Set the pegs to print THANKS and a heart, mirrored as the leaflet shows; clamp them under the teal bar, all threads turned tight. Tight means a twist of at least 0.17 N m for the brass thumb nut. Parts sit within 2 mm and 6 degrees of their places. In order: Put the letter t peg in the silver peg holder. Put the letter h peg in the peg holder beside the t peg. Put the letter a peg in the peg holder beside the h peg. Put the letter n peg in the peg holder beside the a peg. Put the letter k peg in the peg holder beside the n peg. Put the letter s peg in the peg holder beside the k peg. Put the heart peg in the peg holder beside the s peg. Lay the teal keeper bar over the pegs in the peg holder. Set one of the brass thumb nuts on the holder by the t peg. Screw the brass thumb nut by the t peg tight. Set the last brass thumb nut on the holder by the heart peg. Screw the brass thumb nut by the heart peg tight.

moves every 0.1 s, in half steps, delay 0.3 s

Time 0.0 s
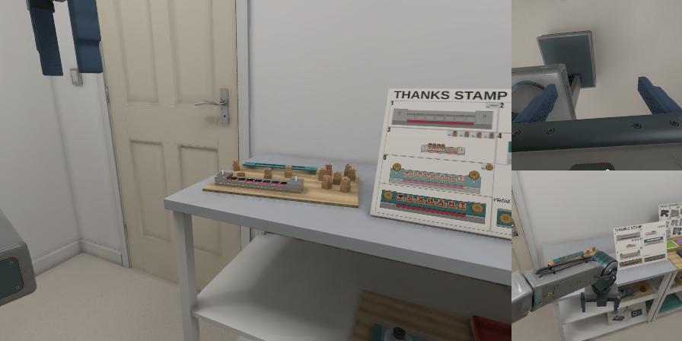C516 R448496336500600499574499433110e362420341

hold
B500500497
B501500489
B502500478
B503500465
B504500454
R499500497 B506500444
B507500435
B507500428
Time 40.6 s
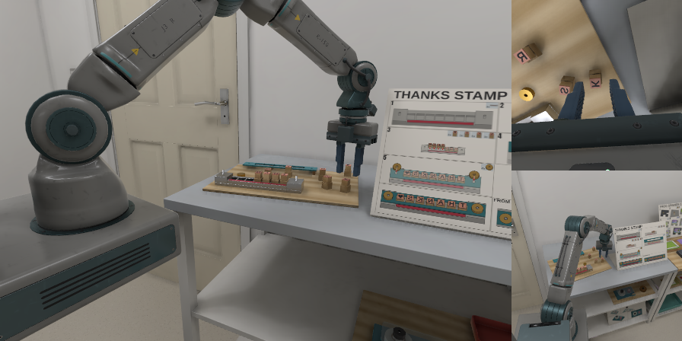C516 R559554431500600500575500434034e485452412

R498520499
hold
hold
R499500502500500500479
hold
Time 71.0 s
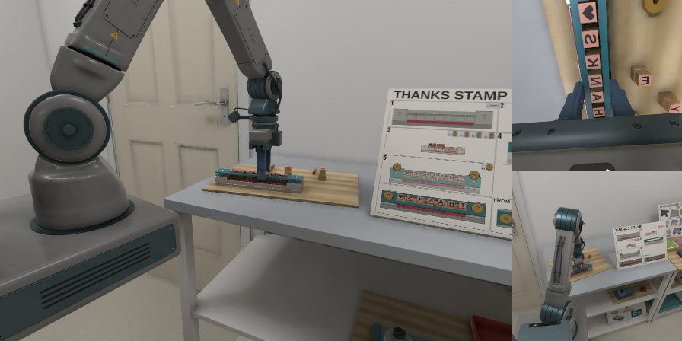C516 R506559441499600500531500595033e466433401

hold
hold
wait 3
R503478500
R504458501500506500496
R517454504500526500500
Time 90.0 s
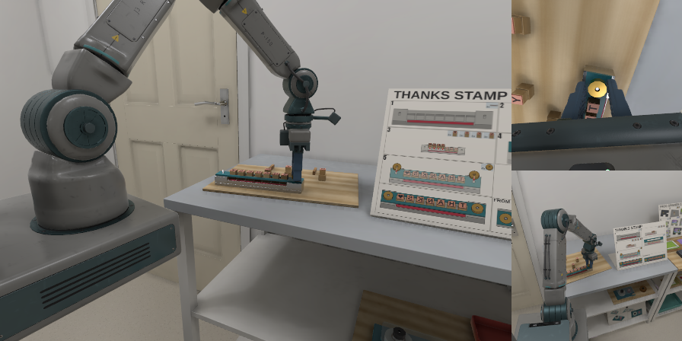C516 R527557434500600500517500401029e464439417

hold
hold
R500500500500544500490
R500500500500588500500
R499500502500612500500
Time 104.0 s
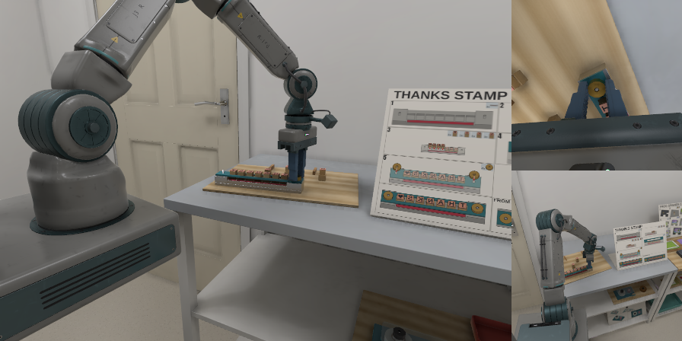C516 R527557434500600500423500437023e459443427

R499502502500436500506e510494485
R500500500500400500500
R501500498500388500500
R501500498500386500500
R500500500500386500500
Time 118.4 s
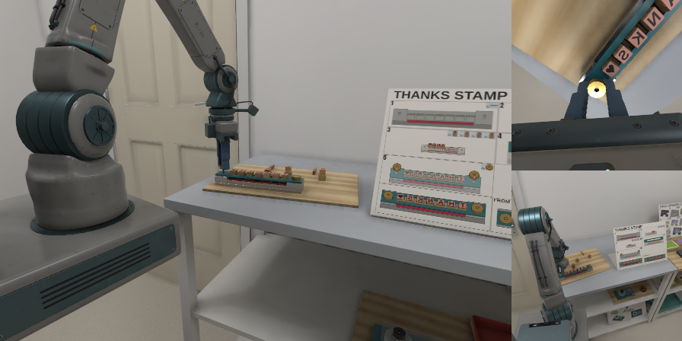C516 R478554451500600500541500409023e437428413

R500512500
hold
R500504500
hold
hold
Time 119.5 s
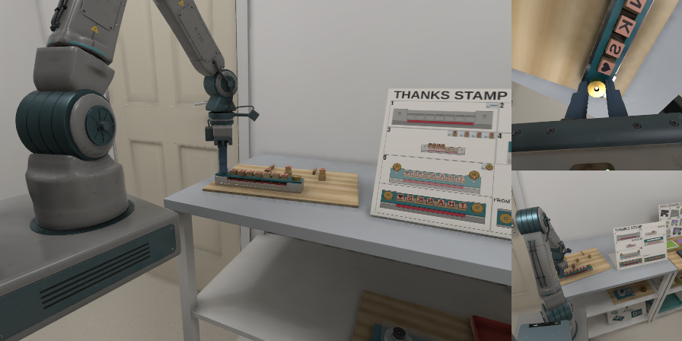C516 R478557451500600500498500400023e435429416

R502504501499612502500
R502502501500606500500
R502502501500570500500
R502502501500524500510
R500502500500462500506
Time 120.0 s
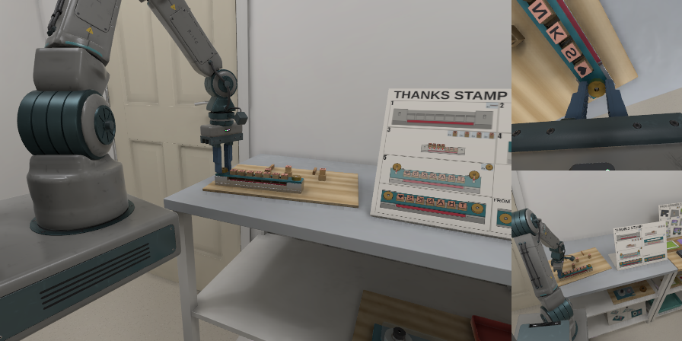C516 R478557451500600500418500443023e428431422

R500502500500416500500
R500500500500392500500
R501498498501388498500
R500500500501386498500
R500500500500386500500
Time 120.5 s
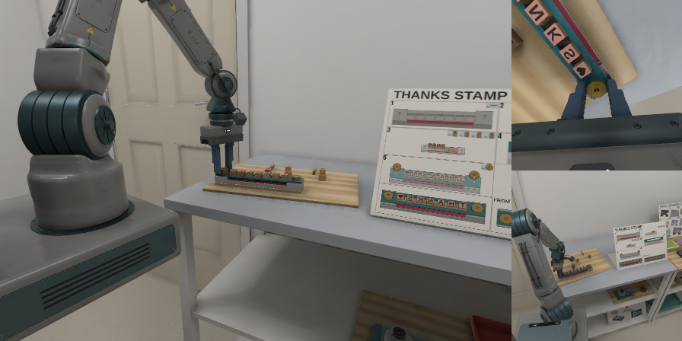C516 R478557451500600500442500419029e431431420

R500500500500386500500
R500498500500394500500
R500498497500430500500
R501500498500478500490
R500502500500538500500
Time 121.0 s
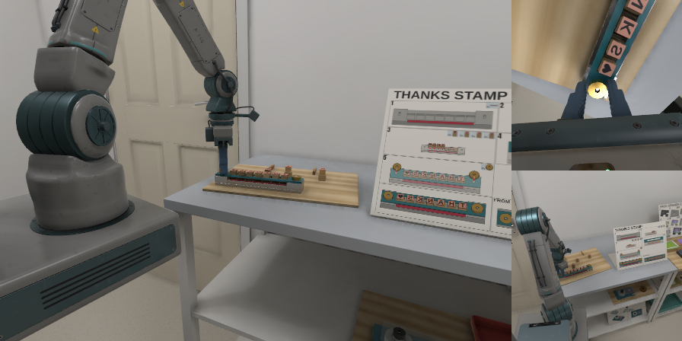C516 R478557451500600500534500406029e437429415

R500500500500584500500
R500500500500610500500e471506524
R500500500500616500495
R500502500500614500500
R500502500499614502500
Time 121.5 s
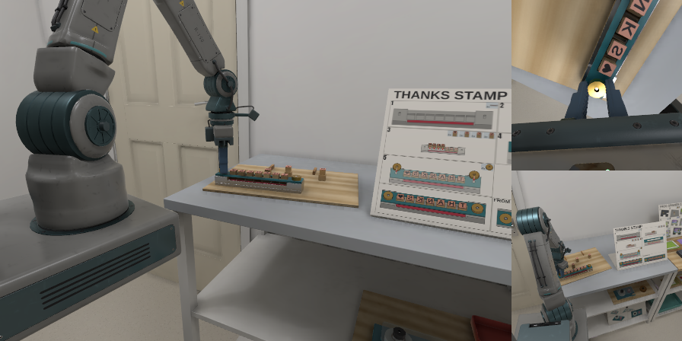C516 R478557451500600500500500400023e435429417

R500502500499614502500
R500502500500606500500
R500500500500570500500
R500500500500522500510
R500500500500462500506
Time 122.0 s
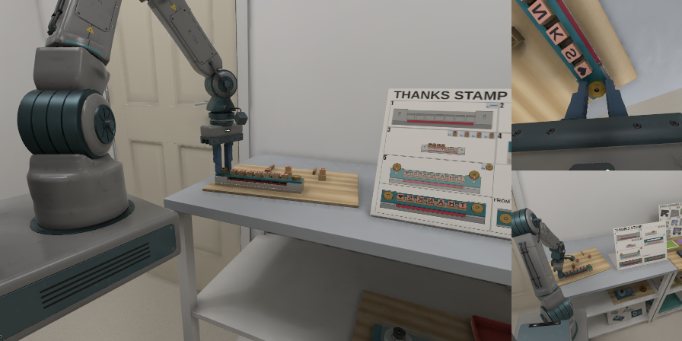C516 R478557450500600500418500443023e428431422

R500500500500416500500
R502500501500392500500
R500500500500386500500
R500500500500386500500
R500500500500386500500
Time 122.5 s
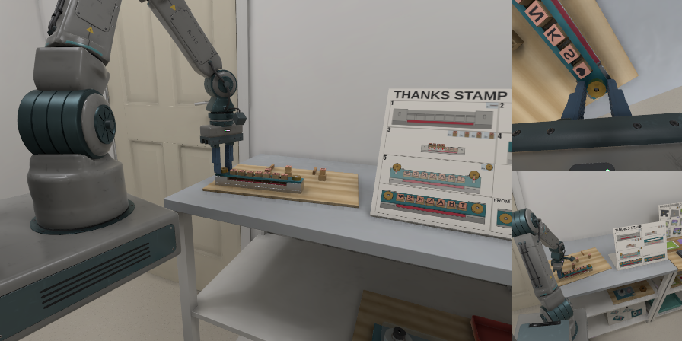C516 R478557451500600500441500419029e431430420

R500500500500386500500
R500500500500394500500
R500498500500430500500
R500500500500478500490
R500500500500538500500
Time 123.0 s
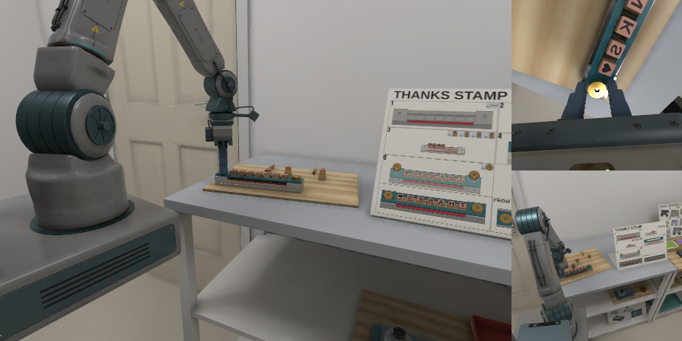C516 R478557451500600500534500406029e437429415

R500502500500584500500e477506515
R500502500500610500500
R500502500500614500495
R500502500500616500500
R500502500500614500500
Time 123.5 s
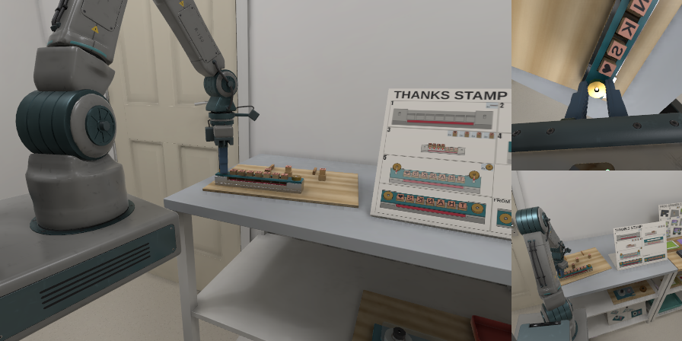C516 R478557451500600500501500400023e434429417

R500502500500614500500
R500502500500608500500
R500502500500570500500
R500502500500522500510
R500502500500462500506
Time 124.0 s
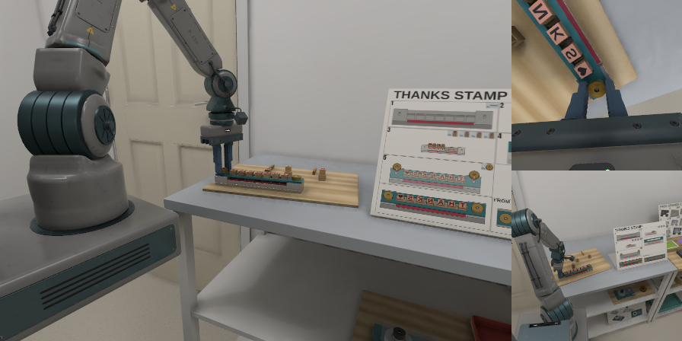C516 R478557450500600500418500443023e428431422

R500502500500416500500
R500498500502392501500
R500498500502386501500
R500500500500386500500
R500500500500386500500
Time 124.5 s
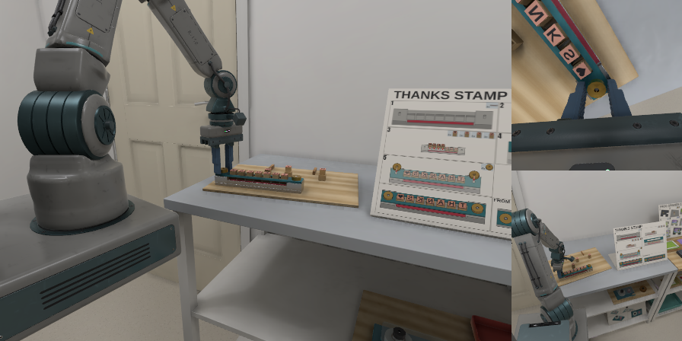C516 R478557451500600500441500419029e431431420

R500500500500386500500
R500498500501394498500e516496487
R500500500501430498500
R500500500
hold
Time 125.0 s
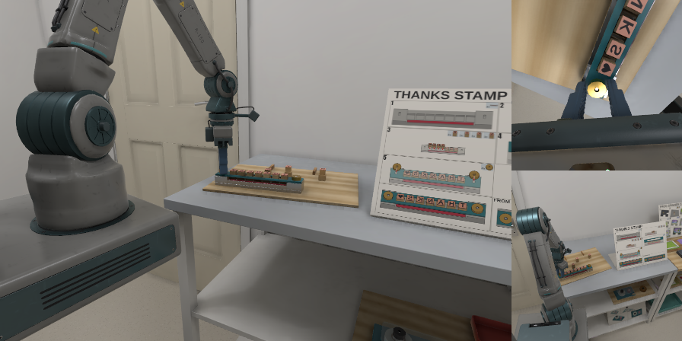C516 R478557451500600500534500406029e437429415

hold
hold
R500500500499544502490
R500500500499586502500
R500500500500612500500
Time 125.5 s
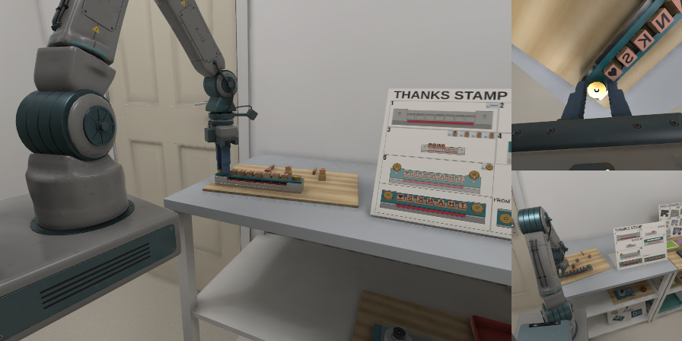C516 R478557451500600500545500411029e437429415

R500500500500614500500
R500500500500614500495
R500500500500614500500
R500500500500614500500
R499500502500606500500
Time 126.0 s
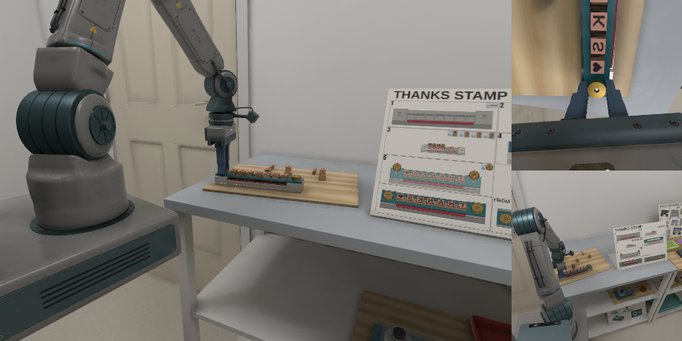C516 R478557450500600500462500408023e432430419

R500500500500570500500
R500500500500522500510
R500500500500462500506
R500500500500414500500
R500498500500390500500
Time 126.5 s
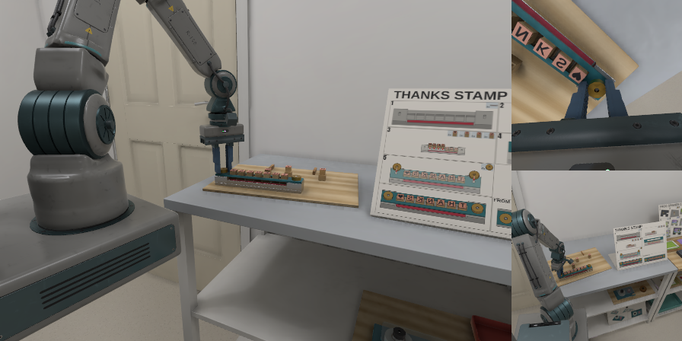C516 R478557450500600500411500454024e427432423

R500498500500386500500e523492482
R500498500500386500500
R500498500500386500500
R501498498500388500500
R500498500500394500500
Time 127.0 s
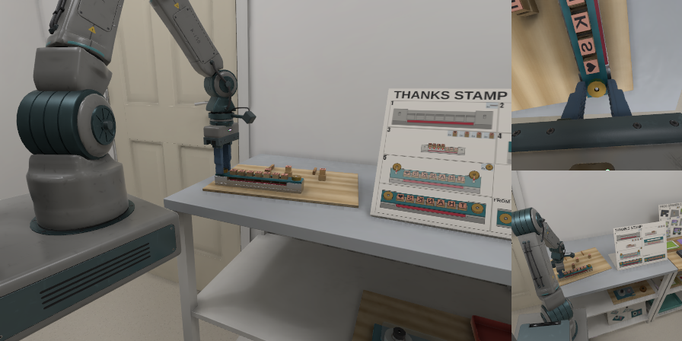C516 R478557451500600500477500403029e433430418

R500498500500430500500
R500498500500478500490
R500500500500540500500
R500500500500584500500
R500500500500608500500
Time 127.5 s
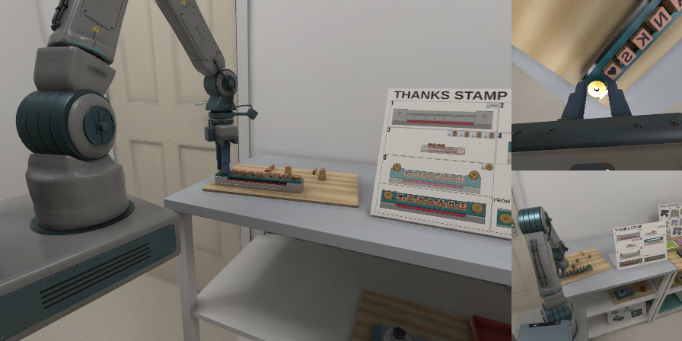C516 R478556451500600500545500410023e437429414

R500500500500614500495
R500500500500614500500
R500500500500614500500
R500500500500614500500e467512526
R500500500500606500500
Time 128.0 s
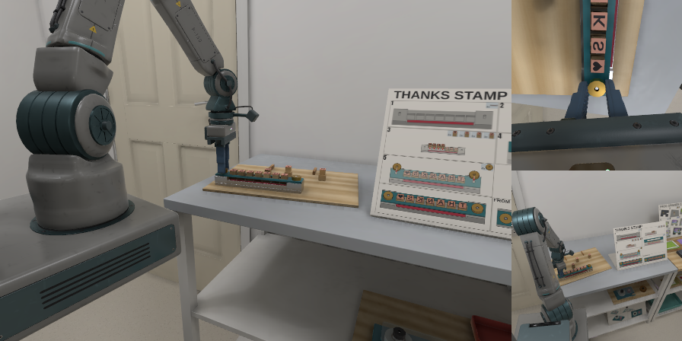C516 R478557450500600500462500408023e432430418

R500500500500570500500
R500500500502522501510
R500500500500462500506
R500500500500416500500
R500500500500390500500
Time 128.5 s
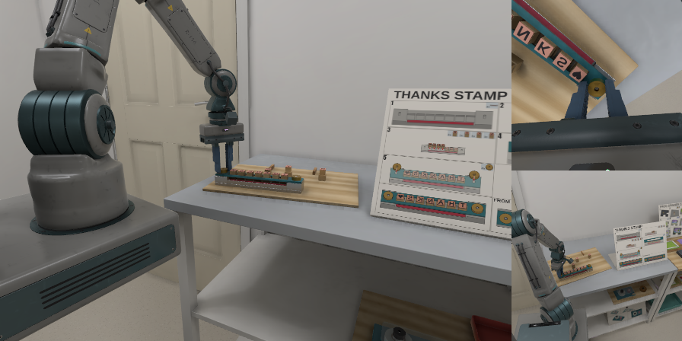C516 R478557450500600500412500453023e427432423

R500500500500386500500
R500500500500386500500
R500500500500386500500
R500500500500386500500
R500500500500394500500
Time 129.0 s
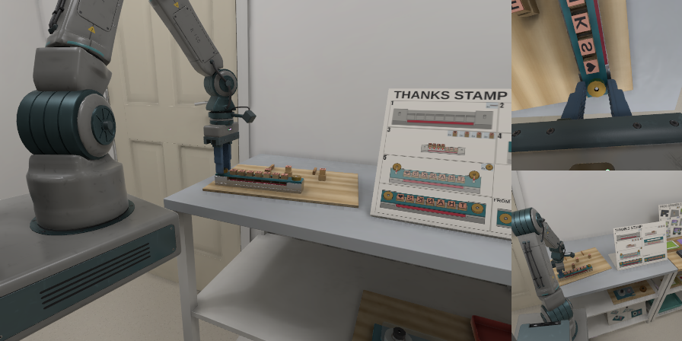C516 R478557451500600500477500403029e433429418

R500500500500430500500
R500500500500478500490
R500500500500540500500
R500500500500586500500
R500500500500610500500
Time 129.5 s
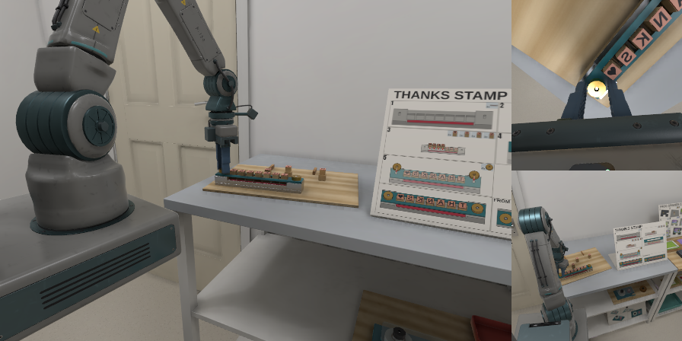C516 R478557451500600500545500411024e438429414

R500500500500612500495e471508524
R500500500500612500500
R500500500500614500500
R500500500502614501500
R499500502502606501500
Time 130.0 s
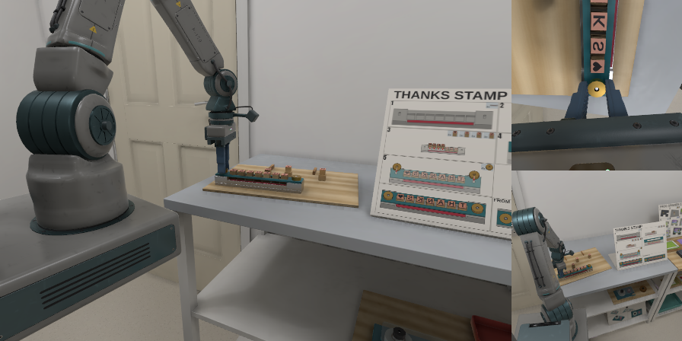C516 R478557450500600500462500407023e432430419

R499500502500570500500
R499500502500522500510
R500500500500462500506
R500500500500416500500
R501500498500390500500
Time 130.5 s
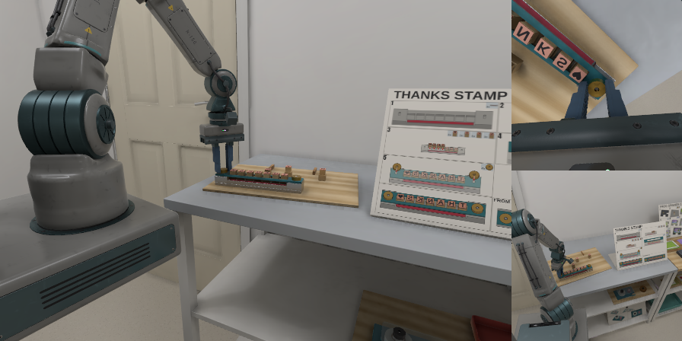C516 R478557450500600500412500453031e427431423

R500500500500386500500
R500500500500386500500
R500500500500386500500
R500500500500386500500
R500500500500394500500
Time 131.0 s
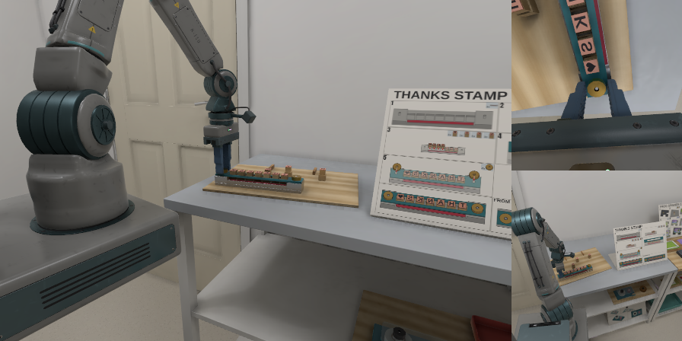C516 R478557451500600500477500403029e434429418

R500498500500430500500
hold
R500500500
hold
hold
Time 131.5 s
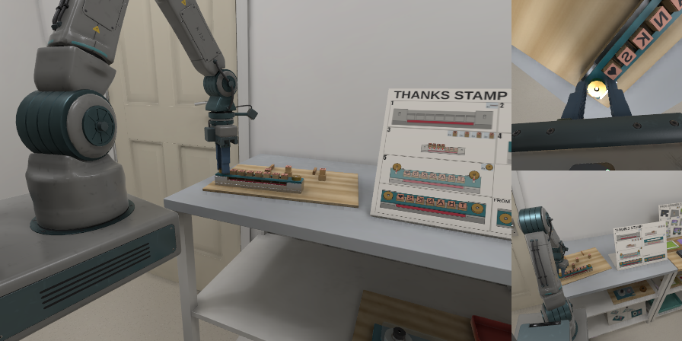C516 R478557451500600500546500411029e438428414

R500500500500528500500
R500500500500556500500e485504511
R500500500500570500500
R500500500500568500500
R500500500500544500500
R500500500500524500490
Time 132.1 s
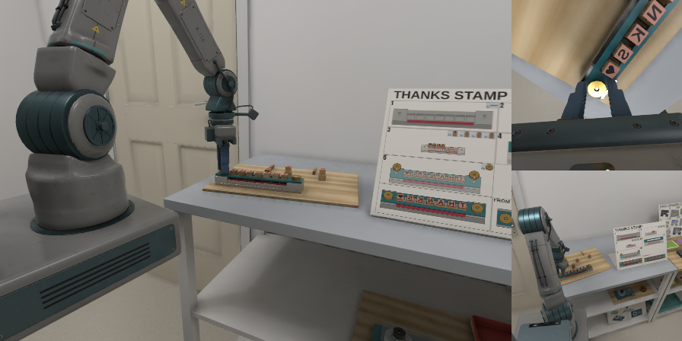C516 R478557451500600500523500403029e436429416

R500500500500542500500
R500500500500576500500
R500500500500598500500
R500500500500602500494
R500500500500604500500e471510524
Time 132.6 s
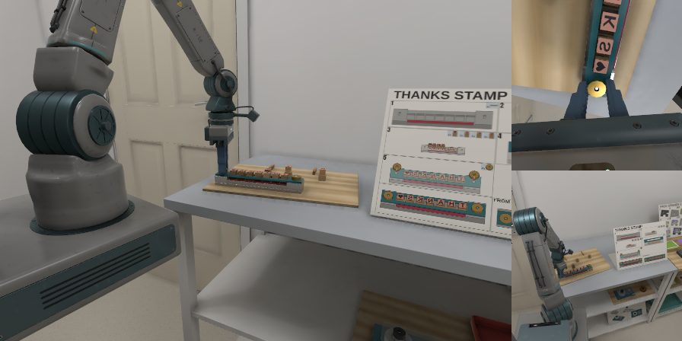C516 R478557451500600500481500402024e433430418

R500500500500596500500
R500500500500564500500
R500500500500520500510
R500500500500462500505
R500500500500416500500
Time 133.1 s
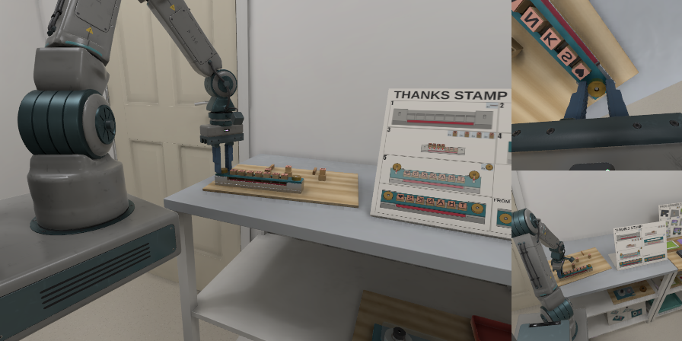C516 R478557451500600500413500450024e427432423

R501500498500390500500
R501500498500386500500
R500500500500386500500
R500498500502386501500
R500498500502386501500
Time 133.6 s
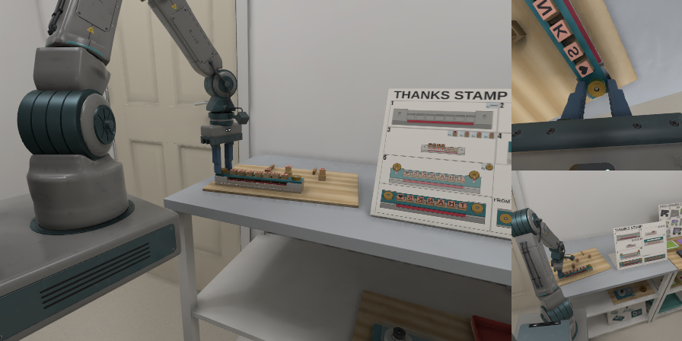C516 R478557450500600500450500413029e432430419

R500500500500394500500
R500500500500430500500
R500500500500478500489
R500500500500538500500
R500500500500584500500
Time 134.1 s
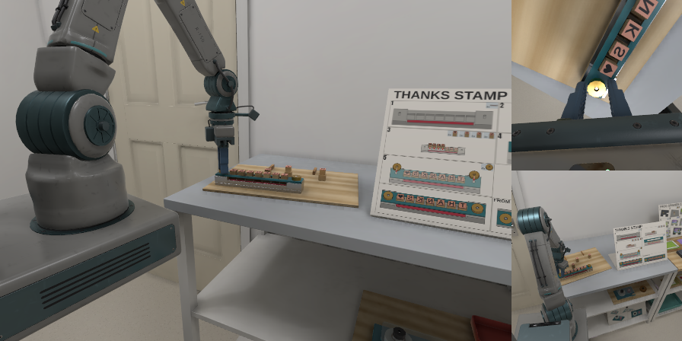C516 R478557451500600500541500409029e438429414

R500500500500610500500e471506521
R500500500500614500500
R500500500500614500500
R500500500500614500500
R500500500499614502500
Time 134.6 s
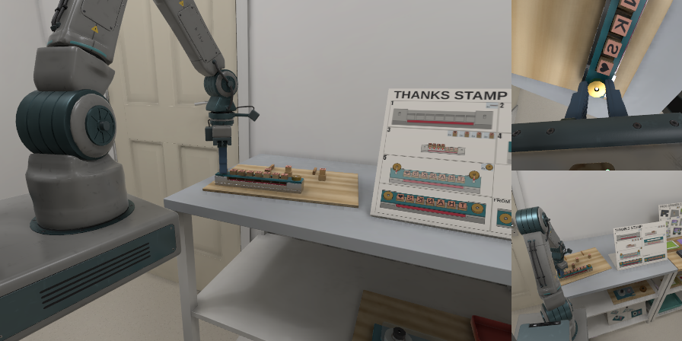C516 R478557451500600500490500400023e433429418

R500500500499606502500
R500500500500570500500
R500500500500522500510
R500500500500462500506
R500500500500416500500
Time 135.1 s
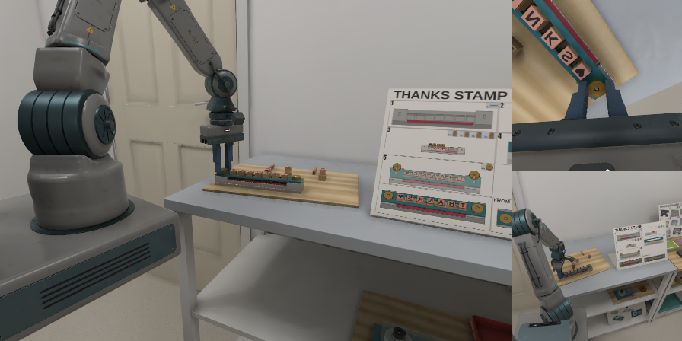C516 R478557450500600500414500450023e427431423

R500500500500390500500
R501500498500386500500
R500500500500386500500
R500500500501386498500
R500500500501386498500
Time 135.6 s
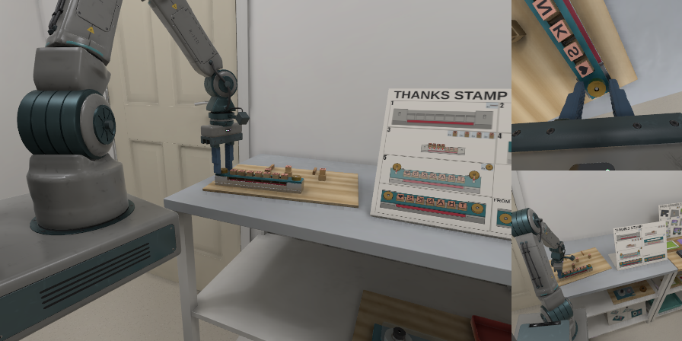C516 R478557451500600500450500413029e432430419

R500500500500394500500
R500498500500430500500
hold
hold
hold
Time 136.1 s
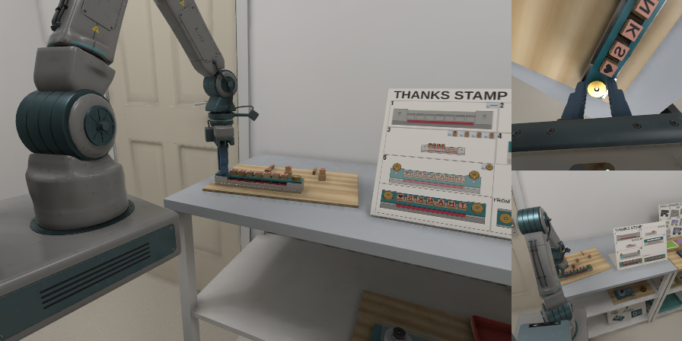C516 R478557451500600500541500409029e438429414

hold
R500500500499544502490
R500502500499588502500e477506518
R500502500500612500500
R500502500500614500500
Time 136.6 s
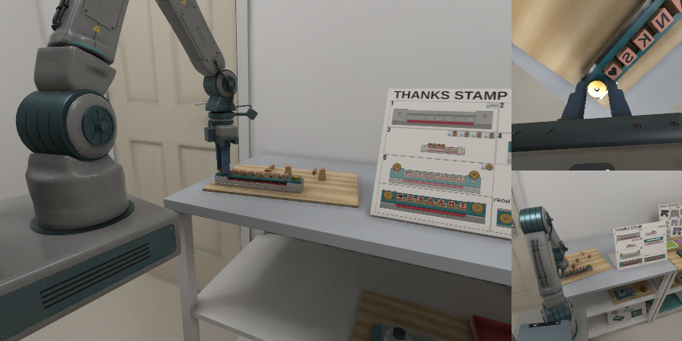C516 R478557451500600500538500407023e438429414

R500502500500614500495
R500502500500614500500
R500502500500614500500
R500502500499606502500
R500502500499570502500
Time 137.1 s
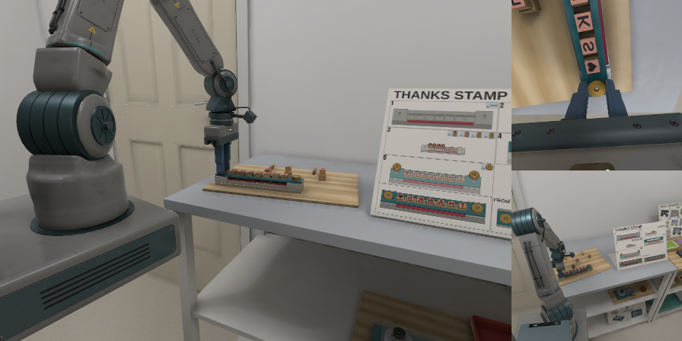C516 R478557451500600500445500417023e431430419

R500502500500522500510
R500502500500462500506
R500500500500416500500
R503498500500392500500
R501498498500386500500
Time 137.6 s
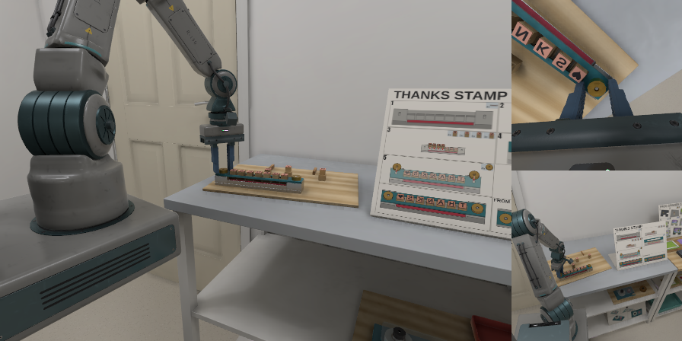C516 R478557451500600500416500445028e428431422

R500500500500386500500
R500500500500386500500
R500500500501386498500
R500500500501394498500e516494487
R498498499500430500500
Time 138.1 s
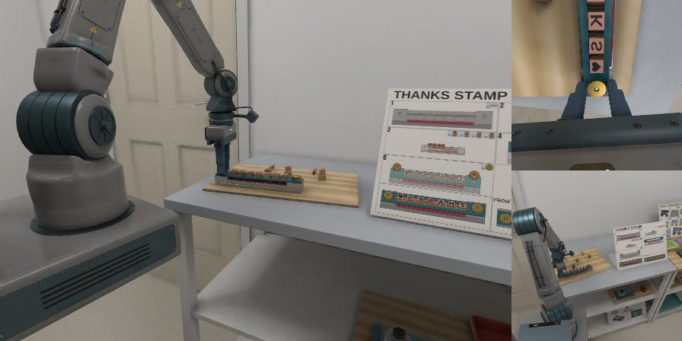C516 R478557451500600500497500400029e435429417

R500500500499478502490
R500500500499540502500
R500502500500586500500
R500502500500610500500
R500502500500614500495
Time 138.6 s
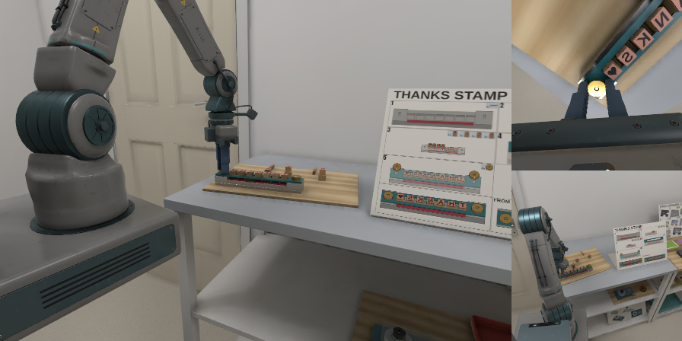C516 R478557451500600500537500407023e437429415

R500502500500614500500
R500502500500614500500
R500502500500614500500
R500502500499608502500
R500502500499572502500
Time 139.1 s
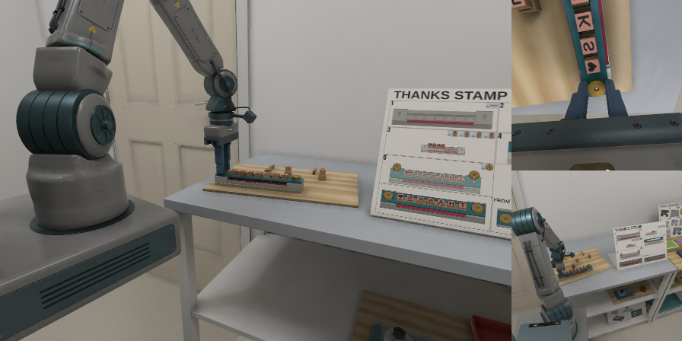C516 R478557451500600500445500416023e431430419

R500502500500524500510
R500502500500462500506
R501500498500416500500e518494486
R503498500500392500500
R500500500500386500500
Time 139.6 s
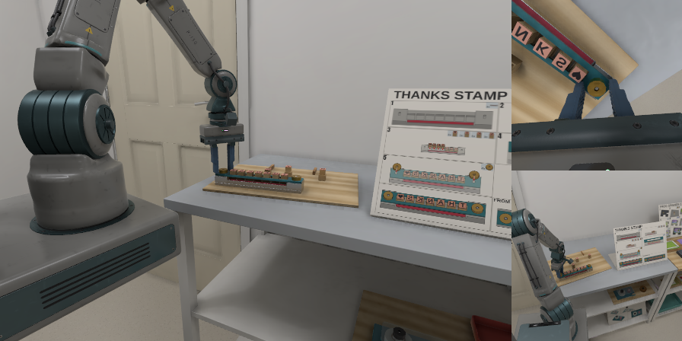C516 R478557451500600500416500446029e428431422

R500500500500386500500
R500500500500386500500
R500498500500386500500
R500500500500394500500
R500500500502430501500
